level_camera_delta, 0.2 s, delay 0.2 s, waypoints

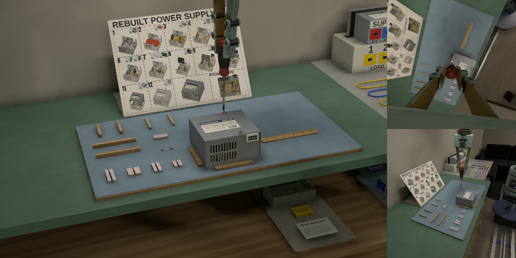R 63 527 1473, -3 100 1, 47 2 -88, 30. Base. Camera 816, -2 46 89, 100 3 0

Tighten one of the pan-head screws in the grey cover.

R499500502499427499491 B500500500
